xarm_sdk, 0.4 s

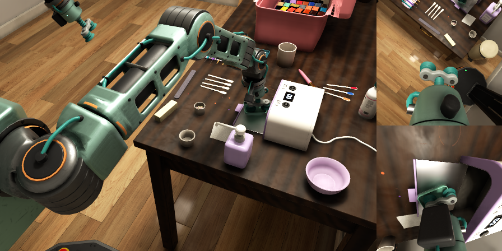R 696 -411 779, 11 -21 -97, 37 -90 24, 0. L 524 54 1041, 30 -39 -87, -89 -45 -11, 40. Camera -126 -566 1506, 64 32 -70, 42 -91 -3
right.set_servo_cartesian([696.3, -411.1, 779.4, 166.2, -1.4, 23.0])
right.set_gripper_position(0)
left.set_servo_cartesian([524.0, 53.7, 1041.1, -172.9, -28.6, -66.5])
left.set_gripper_position(850)

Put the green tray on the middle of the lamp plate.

right.set_servo_cartesian([696.6, -421.0, 763.4, 166.0, -0.9, 21.5])
right.set_gripper_position(850)
left.set_servo_cartesian([523.9, 53.8, 1041.2, -172.9, -28.6, -66.5])
